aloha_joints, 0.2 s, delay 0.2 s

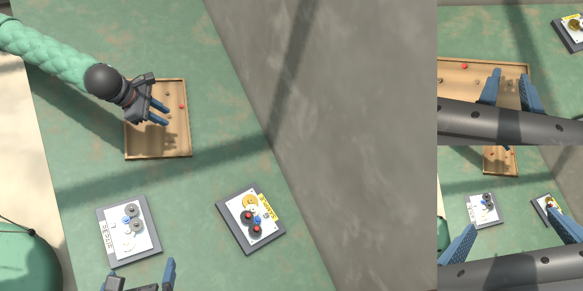R joints -19 51 30 141 -96 75 -49, 501 -381 322, 49 56 -67, 87 -30 39, 110. L joints 37 33 -57 115 -156 64 34, 749 -2 130, 62 -39 -68, -53 -85 0, 29. Torso joints 809. Camera 461 -499 1143, 34 31 -89, 85 -50 15
[0.644, 0.567, -0.996, 2.000, -2.724, 1.113, 0.595, 0.26, -0.338, 0.892, 0.518, 2.469, -1.680, 1.303, -0.860, 1.00, 0.809]

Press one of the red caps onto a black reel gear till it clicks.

[0.621, 0.610, -0.949, 1.888, -2.744, 1.004, 0.615, 0.26, -0.339, 0.891, 0.518, 2.469, -1.681, 1.303, -0.862, 1.00, 0.810]
